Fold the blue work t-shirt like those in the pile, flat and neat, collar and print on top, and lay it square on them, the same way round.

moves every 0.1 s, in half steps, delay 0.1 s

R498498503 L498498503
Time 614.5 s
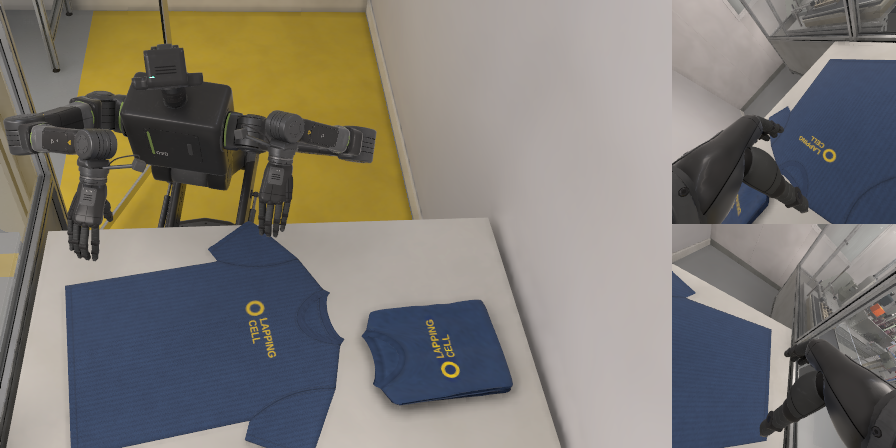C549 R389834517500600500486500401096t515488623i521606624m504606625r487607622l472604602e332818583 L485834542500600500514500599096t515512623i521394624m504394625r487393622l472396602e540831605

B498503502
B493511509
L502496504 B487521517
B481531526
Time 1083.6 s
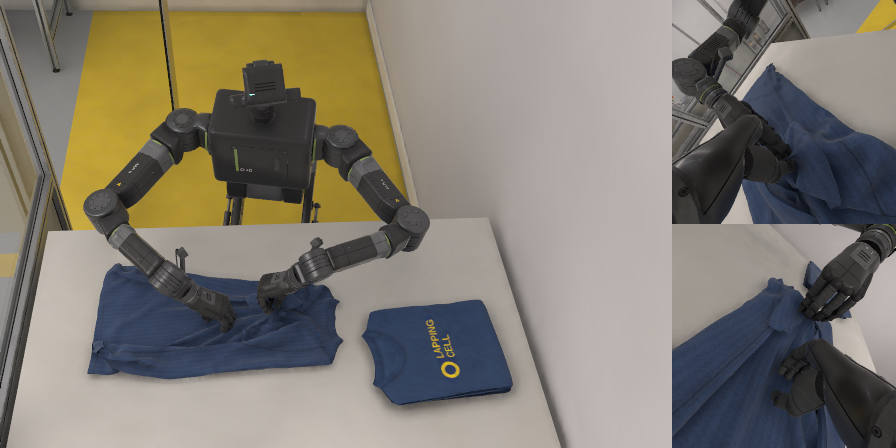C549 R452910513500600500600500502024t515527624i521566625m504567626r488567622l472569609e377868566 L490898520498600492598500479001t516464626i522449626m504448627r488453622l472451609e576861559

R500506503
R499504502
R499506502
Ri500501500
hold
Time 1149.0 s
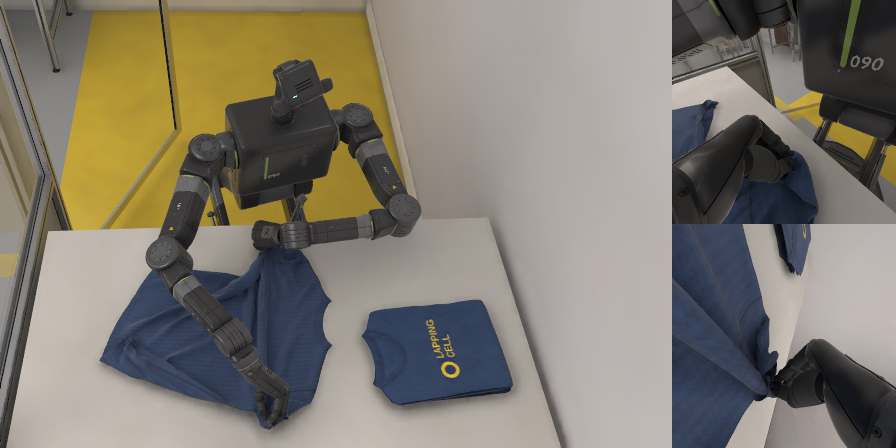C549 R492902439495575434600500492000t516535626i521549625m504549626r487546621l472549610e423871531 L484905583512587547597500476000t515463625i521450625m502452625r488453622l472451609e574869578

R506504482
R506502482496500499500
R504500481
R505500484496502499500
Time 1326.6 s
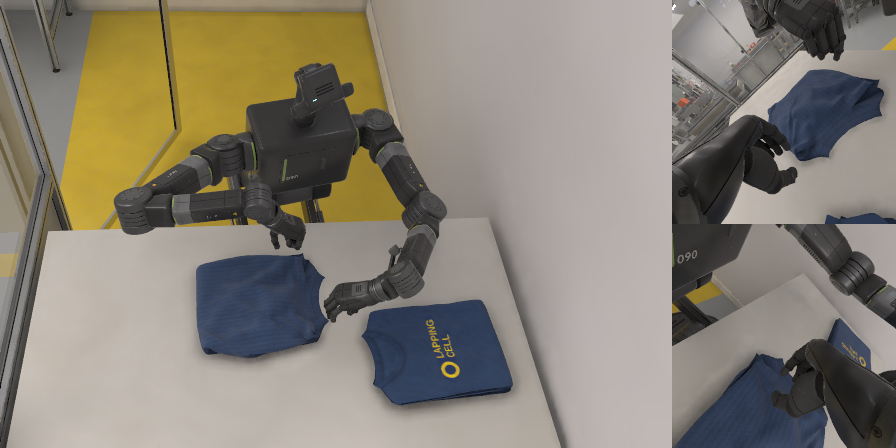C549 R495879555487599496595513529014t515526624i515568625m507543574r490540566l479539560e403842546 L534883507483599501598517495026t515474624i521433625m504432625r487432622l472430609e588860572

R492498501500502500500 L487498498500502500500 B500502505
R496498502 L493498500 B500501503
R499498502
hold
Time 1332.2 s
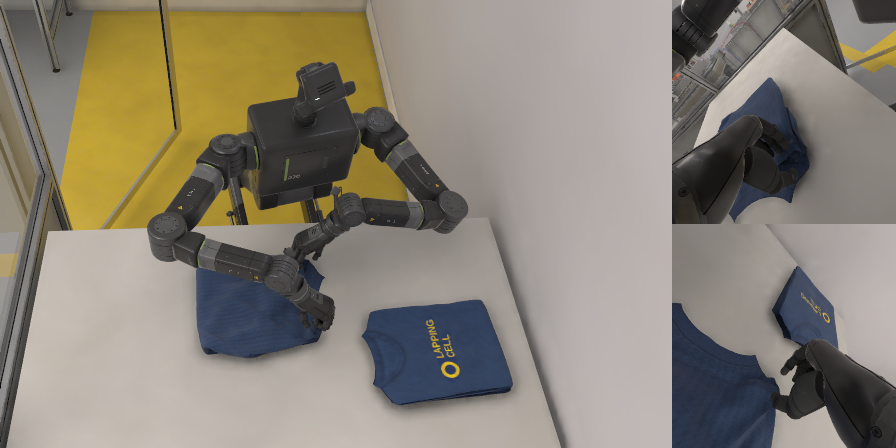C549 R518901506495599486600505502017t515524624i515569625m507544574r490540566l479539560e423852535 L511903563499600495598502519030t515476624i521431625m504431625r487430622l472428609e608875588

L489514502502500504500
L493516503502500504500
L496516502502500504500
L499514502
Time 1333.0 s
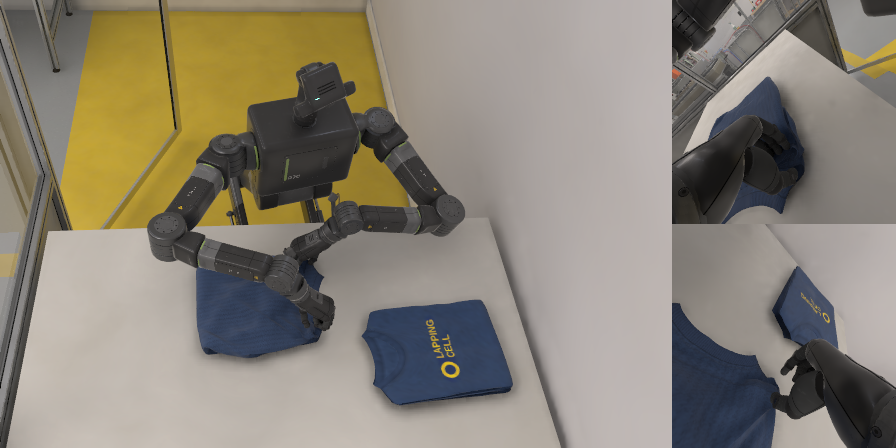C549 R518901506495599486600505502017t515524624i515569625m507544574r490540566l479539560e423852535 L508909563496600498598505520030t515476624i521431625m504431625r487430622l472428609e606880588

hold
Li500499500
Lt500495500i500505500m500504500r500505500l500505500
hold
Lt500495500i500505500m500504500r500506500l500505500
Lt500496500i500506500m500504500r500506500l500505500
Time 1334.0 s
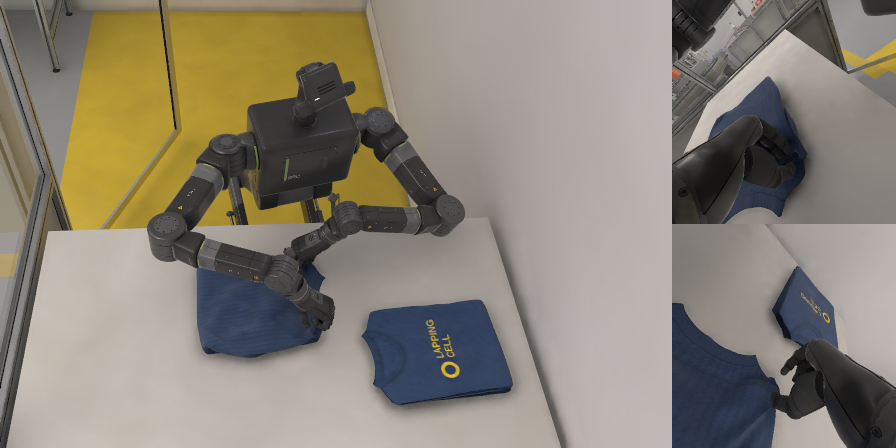C549 R518901506495599486600505502017t515524624i515569625m507544574r490540566l479539560e423852535 L508909563496600498598505520012t515467624i521441625m504439625r487442622l472439609e606880588

Lt500496500i500505500m500505500r500506500l500505500
Lt500495500i500506500m500505500r500506500l500505500
Lt500495500i500507499m500505500r500506500l500505500
Lt500495500i500507498m500505500l500506500
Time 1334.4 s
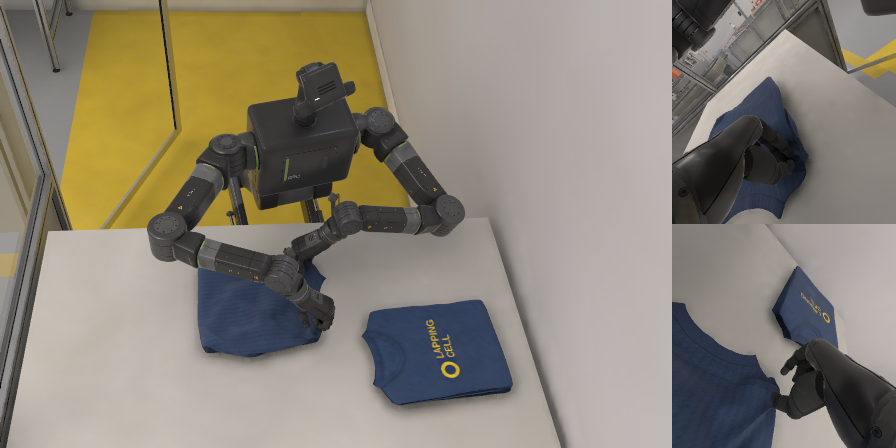C549 R518901506495599486600505502017t515524624i515569625m507544574r490540566l479539560e423852535 L508909563496600498598505520001t515462625i521446626m504444625r487450622l472445609e606880588

Lt500494500i500506498m500505500l500505500
Lt500493500m500505500
Lm500506499
Lt500490496i499504499m501503498
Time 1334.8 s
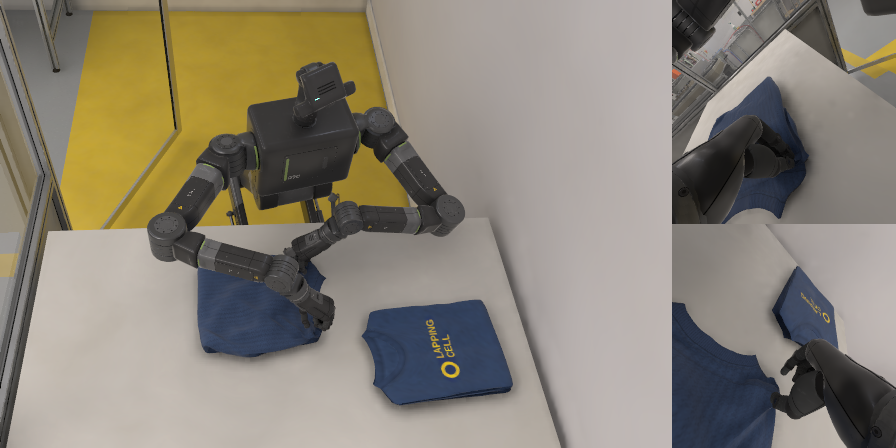C549 R518901506495599486600505502017t515524624i515569625m507544574r490540566l479539560e423852535 L508909563496600498598505520000t515459626i522451625m503449626r487453622l472451609e606880588

Lt502475490i498512495m501507497
Lt504464483i497519491m501509496
Lt506464482i497521490m501510496
Lt506465482m502510495
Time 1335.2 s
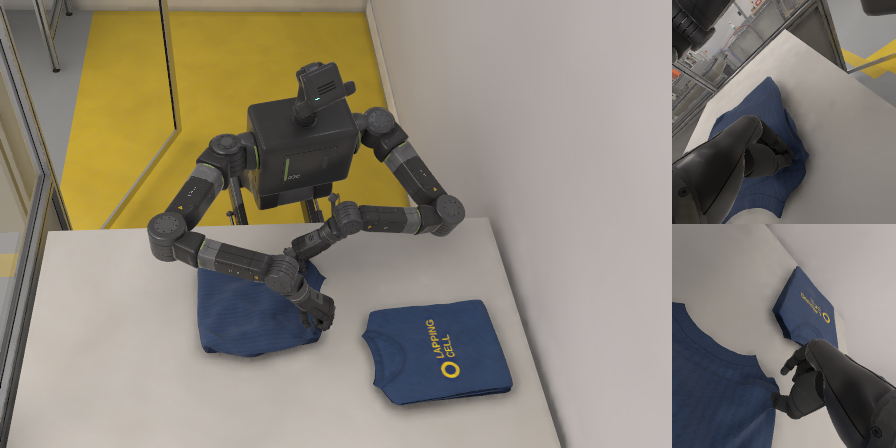C549 R518901506495599486600505502017t515524624i515569625m507544574r490540566l479539560e423852535 L508909563496600498598505520000t513453624i522450626m503452625r487453622l472451609e606880588

hold
L500500503m501511494
hold
hold
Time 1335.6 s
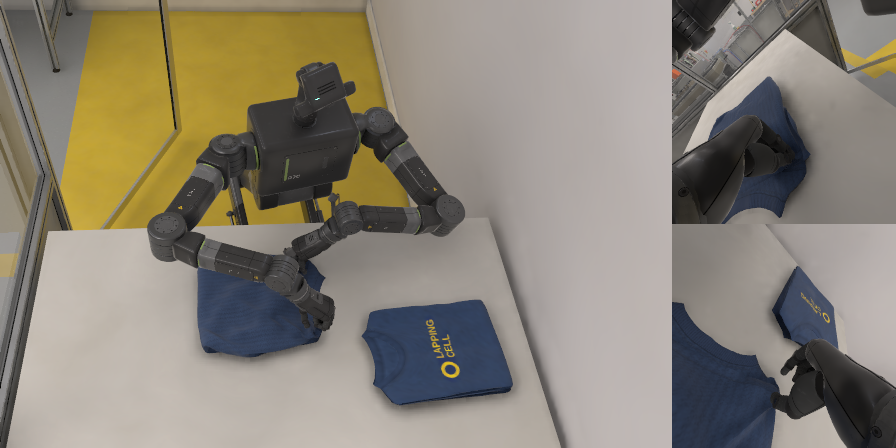C549 R518901506495599486600505502017t515524624i515569625m507544574r490540566l479539560e423852535 L508909563496600498598505520000t513451624i523451625m503452626r487453622l472451609e606880588

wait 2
L502496501t506471485i496519491m503509495r500499500l500499500
R500500503 L502492501t504488493i498506496m501500498r500492501l498492501
R500502503 L503486502t502514501i499488500m501484500r499477502l498480501
R500502503 L503482502498502499500t502525501i499478500m500475501r500479500l499477500
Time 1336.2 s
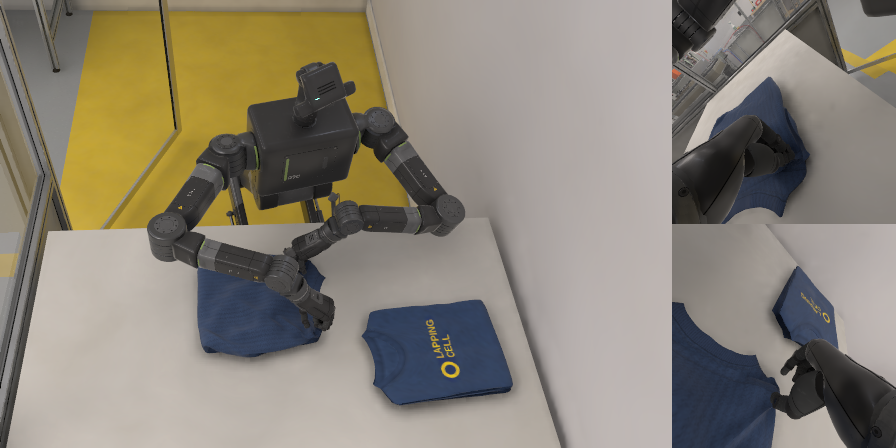C549 R518901506495599486600505502017t515524624i515569625m507544574r490540566l479539560e423852535 L508908563496600498598505520000t513450623i522449626m503451625r487448623l471446610e606879588

R499504504 L503482502m500482501r501487499l502486499
R499504504500498500500 L503484502t501520501i499486500m501488500r501492498l501492499
R499506504 L505490504m501495499l501495499
R500504503 L505494504501498498500t500506500
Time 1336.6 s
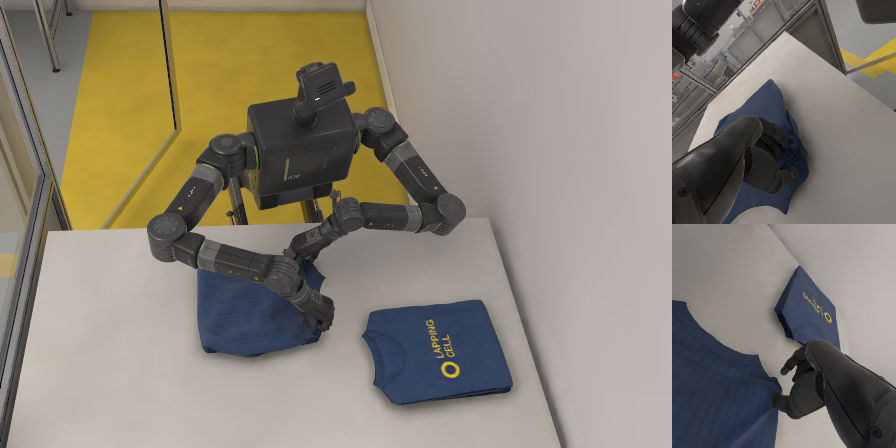C549 R518902506495599486600505502017t515524624i515569625m507544574r490540566l479539560e423853535 L509905563496600497598504519033t515476624i521428625m503429626r488428622l472426610e607878588

R500506503 L505498504
R499506504 L505498504
R499506504 L505500504500498497500
R499504504 L505500504
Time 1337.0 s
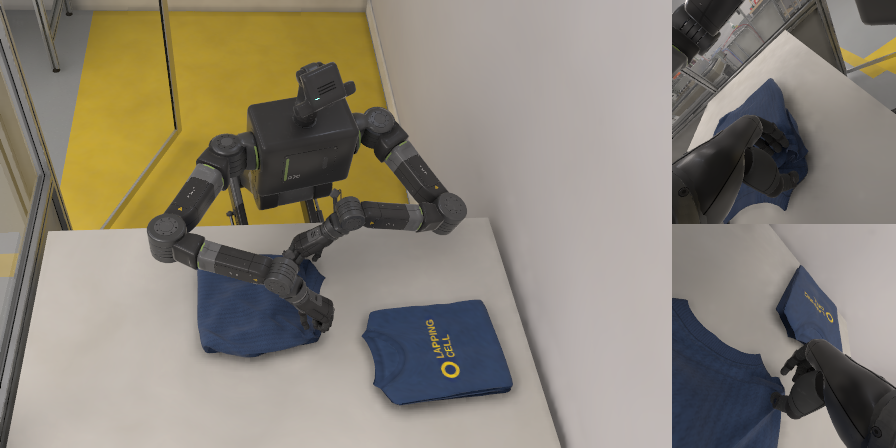C549 R518904507495599486600505503017t515524624i515569625m507544574r490540566l479539560e423853535 L510905563497600498598503520039t515480624i521426625m504426625r488426621l472423609e607877588

R500502503
R500502503 L503500502
R500502503 L502500504
L502500504
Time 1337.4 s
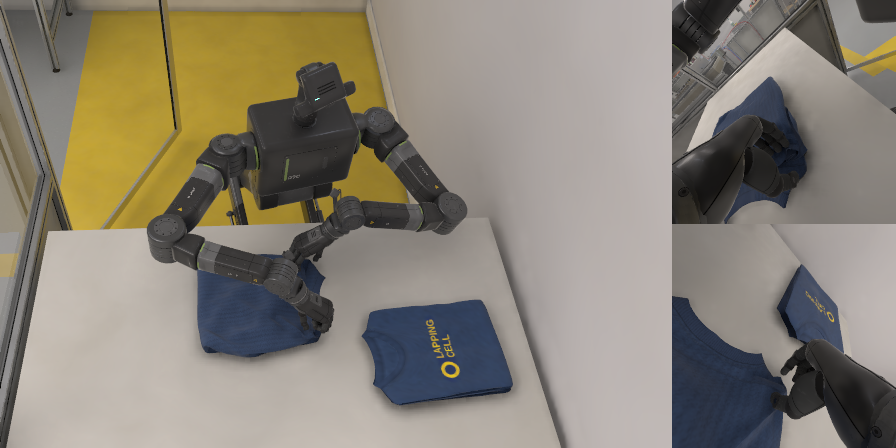C549 R518905507495599486600505503017t515524624i515569625m507544574r490540566l479539560e423854535 L510906563498600498598502521039t515480624i521426625m504426625r488426621l472423609e607877588

hold
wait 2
R500500503t500502500i500498500 Lt500502500i500499500m500498500r500498500l500499500
R499502504t501505499i501496499r500500499l500500499 L500502503
R498506506t500502500i500499500r499500500l500500499 L500504503500500503500t500501500
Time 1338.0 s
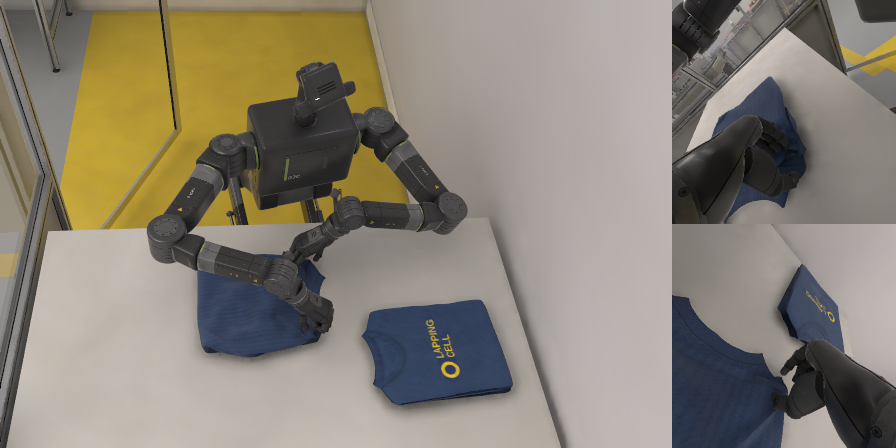C549 R518905507495599486600505503015t515525624i515568625m507543574r490540566l479539560e423854535 L511906563498600498598502521040t515481624i521426625m504425625r488425621l472423609e608877588

R496508505502500501500t500504499i500496499r500500499 L499508502499500504500
R497508508t501508498i501491498m500500497r500500497l500500498 L499508502498498506500
R497508508t500501500i500499500m500500501r500500501l500500501 L499508502
R498508506499502502500t499496501i499504501r500500501 L498506503499500504500
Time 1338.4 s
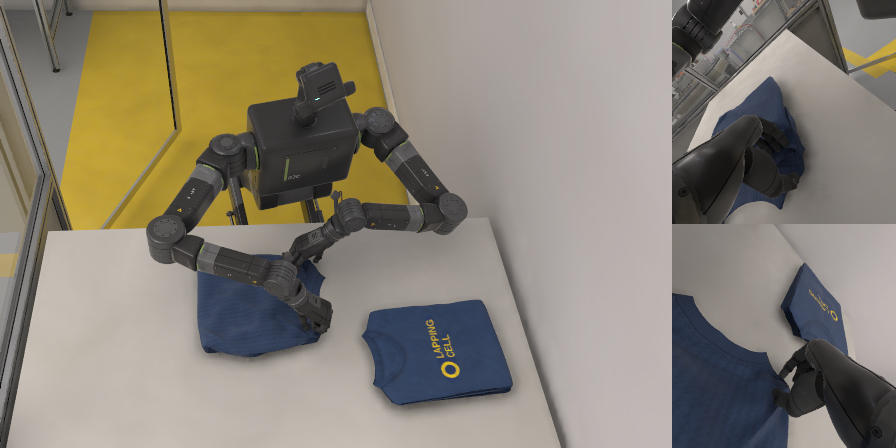C549 R517907508495599487600506503005t516532623i516561624m507543572r490540564l479539558e422855535 L510908563495600497598505521042t515482624i521425625m504424625r487424621l472423609e608879590

R498506506t499494502 L496506502
R499504504 L499504502498500503500
R499502504 L499502502
Li500499500
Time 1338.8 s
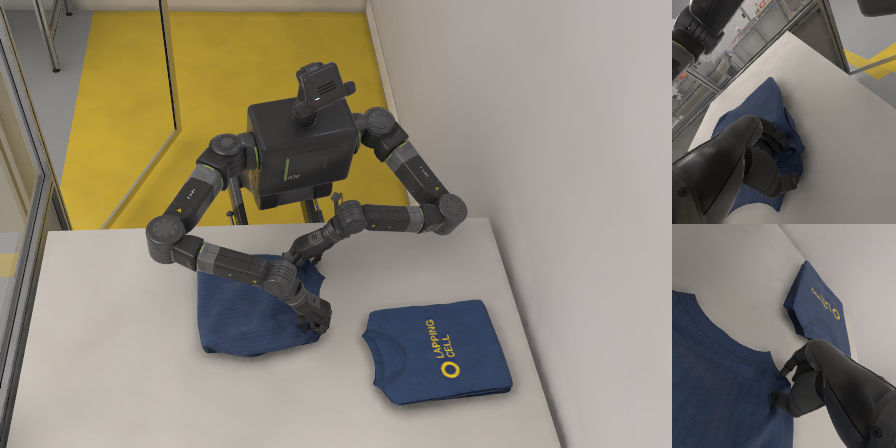C549 R517909509494599486600507502014t515526625i515567625m507544575r490540566l478539560e422855535 L510909563493600496597507521042t515482624i521425625m504424625r487424621l472423609e609881591

L500500503
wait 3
R499500502 L502500501
R500502500 L500502500
R500504500 L499506502
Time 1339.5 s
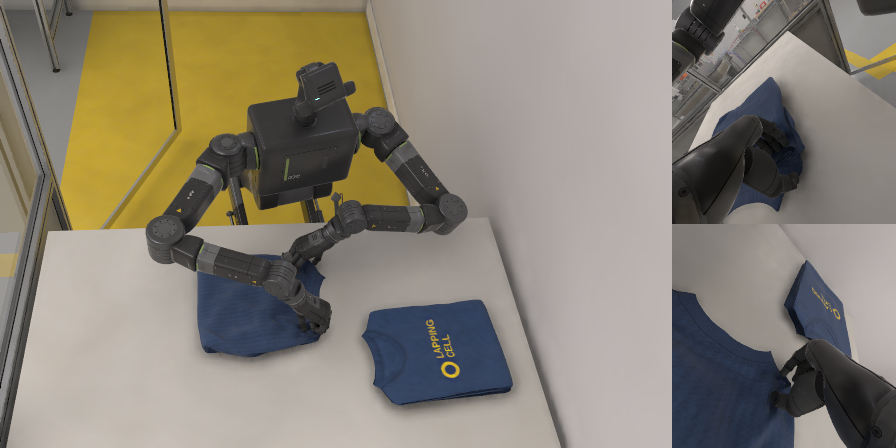C549 R516909509494599486600507502014t515526625i515567625m507544575r490540566l478539560e422856535 L510909563493600496597508521042t515482624i521425625m504424625r487424621l472423609e609881591

R502506501 L499506502i501499500
R499506502 L500506503
R499506502
R499506502t501500499
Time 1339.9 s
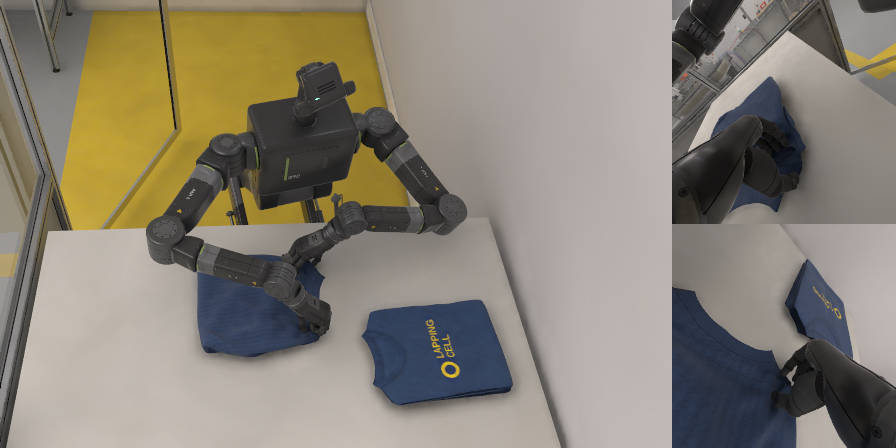C549 R517910508494599486600507502014t514526625i515567625m507544575r490540566l478539560e422856535 L509910563493600496597508521042t515482624i521425625m504425625r487424621l472423609e609882591

R500506500 L499504502i500498501
L500506500
hold
R499506502t501502500i501498500m500500499l501500499 Lm501500501
Rt501507499i501494499m500500497r500500498l501500498
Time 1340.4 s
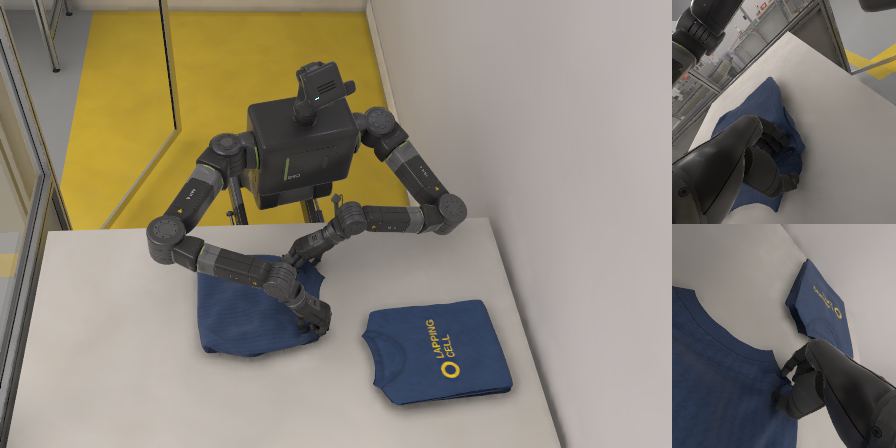C549 R517911508494599486600507502014t515526624i515567625m507544575r490540566l478539560e422857535 L509910563492600496597508521041t515482624i521425625m504425625r487424621l472423609e609882591

Rt501511498i501489497r500500497l501500497
Rm500500497r500500497
Rt501506499i500497499m500500497r500500497l501500497
Rt502502500i500502501m500500497r500500497 Li499497501m500499500
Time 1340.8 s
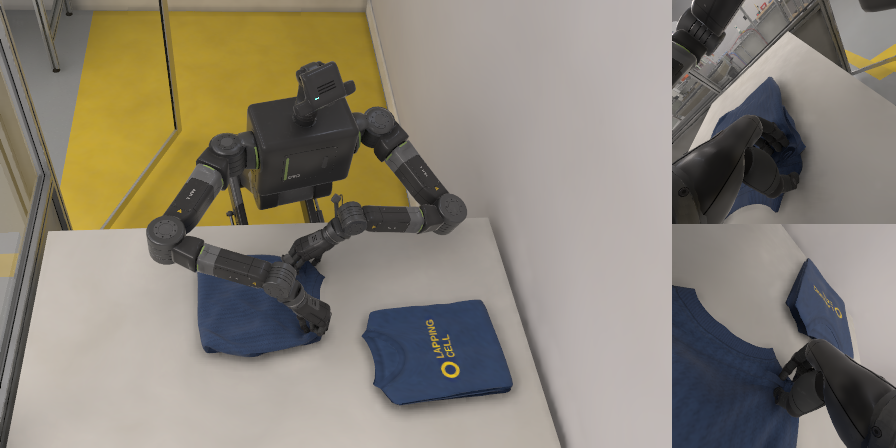C549 R516911508494599486600507502003t514532622i516557623m507544571r490540563l479539557e422857535 L509910563492600496597508521041t515482624i521426625m505425626r487424621l472423609e609882591

Rt501499501i499504502m500500497r500500497l500500498
Rm500500497r500501498l500501499 Lm499499500
Rt501499501m500500499r500501500
Rm500500501l500501501 Li500497500
Rm500500502r499500502l500500501
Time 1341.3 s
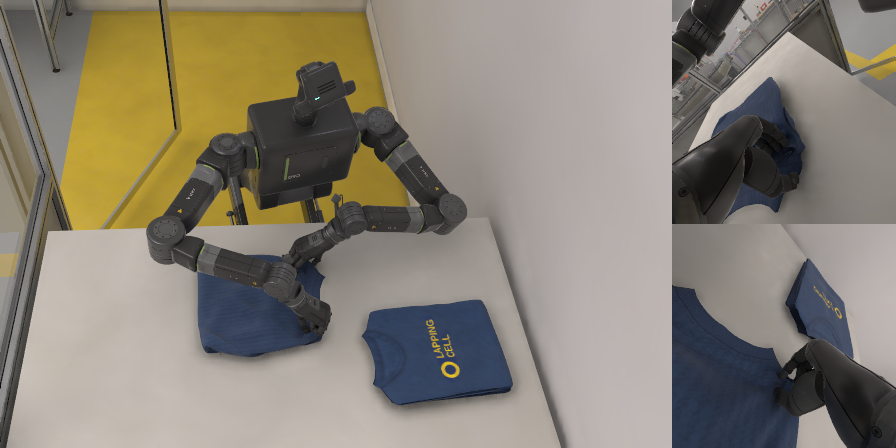C549 R517911508494599486600507502005t514532623i516561625m507544567r491541560l479540554e422857535 L509910563492600496597509521042t515482624i521425626m504425625r487424621l472423609e609882592

R497496500502500501500t501497501i499503501m499500502l500500502
R497484500503500502500t501492501i499508501m499500502r500500502
R497478500503500502500t501488501i499512500m500501503r500500504l500500502
R499478502t501489501i500510500m500501503r500499503
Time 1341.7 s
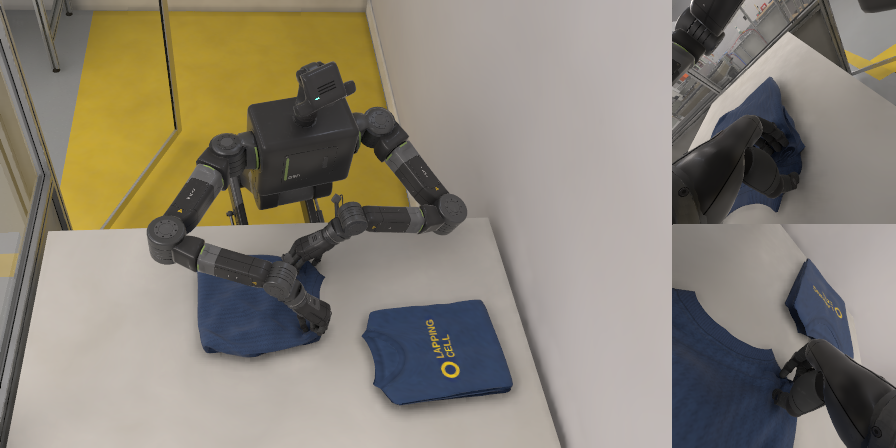C549 R516909508493599487600508502012t515528624i515566625m506544570r490541563l479540557e422856535 L509910563492600496597509521042t515482624i521425625m504425625r487424621l472423609e609882592

R498486503500500503500m500500502r500500502l500500502
R498492503502500504500m500500502r500500501
R498498503502500504500r500500501 Li501497500m501500500
R498500503502500504500m500500501l500499501
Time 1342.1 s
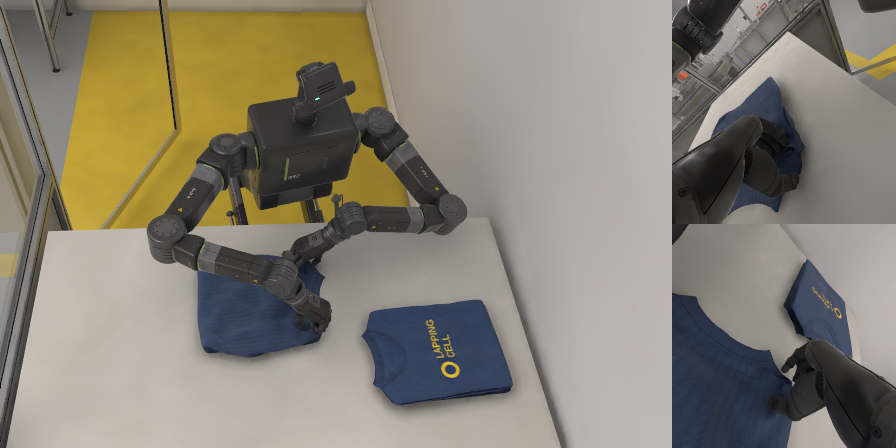C549 R516907509490599489599510502025t515519625i515574625m506544573r490540565l478540559e423855535 L509910563492600496597508521042t515482624i521425625m504425625r487424621l472423609e609882591

R498500503502500504500m500499501
R499500504
R499502504l501500500
R500504503 Li500498501m499500500
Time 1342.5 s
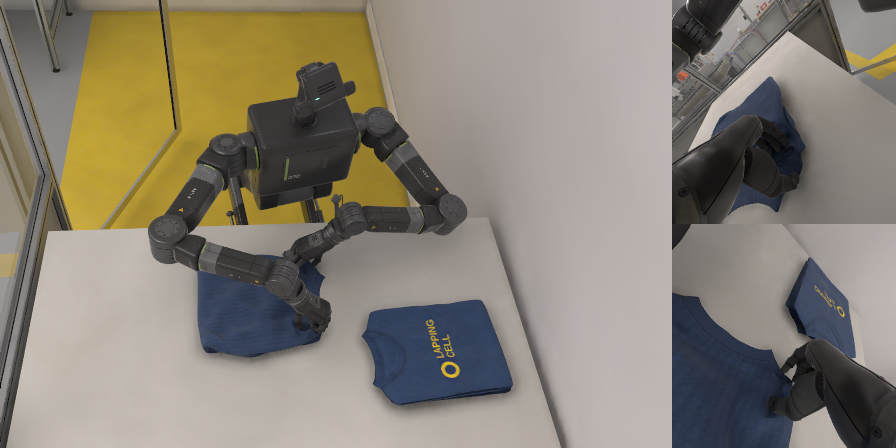C549 R515908509489599490599512502025t515519625i515574625m506543574r490540566l478539559e423855535 L509910563492600496597508521042t515482624i521424625m505425625r488424621l472423609e609882591

R499508502 L500504503501500498500
R499510502
R499508502
hold
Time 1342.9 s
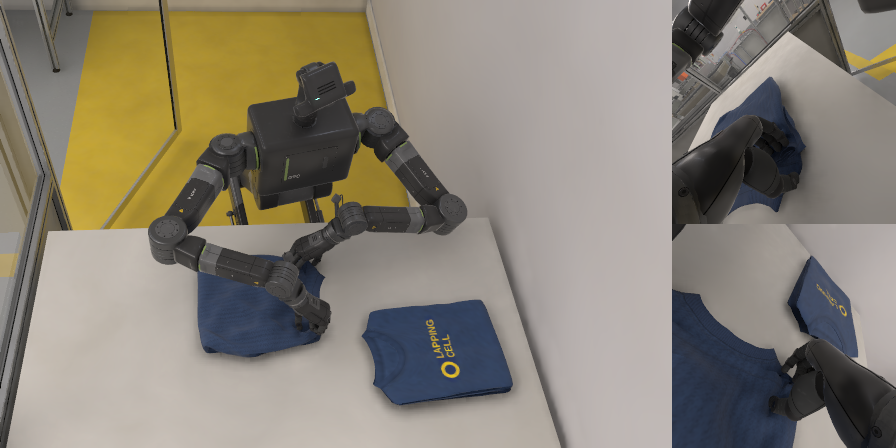C549 R515909509488599490599512502025t515519625i515574625m506543574r490540566l479539559e423855535 L509910563492600496597508521042t515482624i521425625m504425625r488424621l472423609e609882591

hold
Rt500501500
Li500498500
Rt500501499
hold
R502502501 L500506503500500500500i500498501
R500504500 L500506503499500504500
R499506502 L500504503499500504500
R499506502t500500501 L503504502499500504500m501499500
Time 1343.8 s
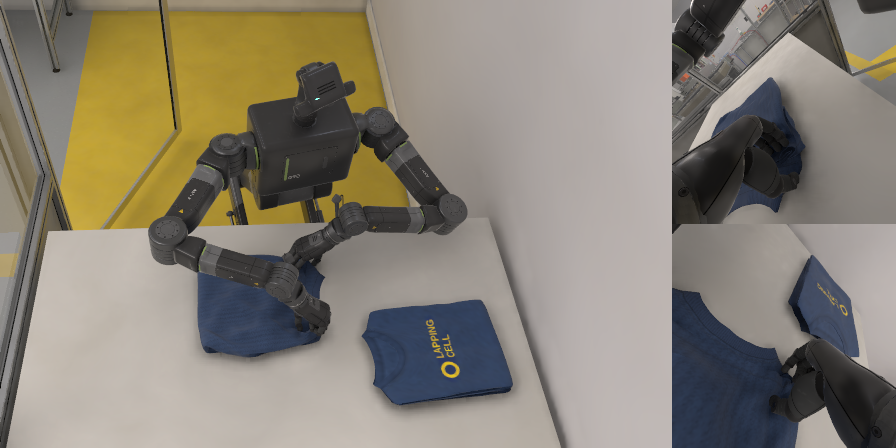C549 R515910509489599490599512502024t515520624i515574625m506543574r490540566l479539559e423856535 L509910563490599496597510521042t515482624i521425626m504425625r488424621l472423609e609883592

R499506502 L500504503499500504500
hold
R499506502500500503500
Ri500501500 L502504501500500500500i500498500
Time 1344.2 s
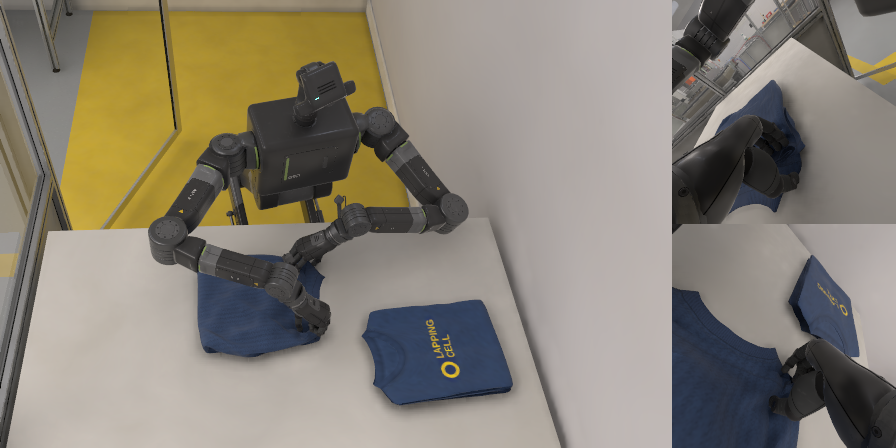C549 R515911509489599490599511502024t515519625i515574625m506543574r490540566l479539559e423856535 L509910563487599495597514521042t515482624i521424626m505424625r488424621l472423609e610884594

L502506501m499501500
R497506500
hold
Li500499500
Ri500501501
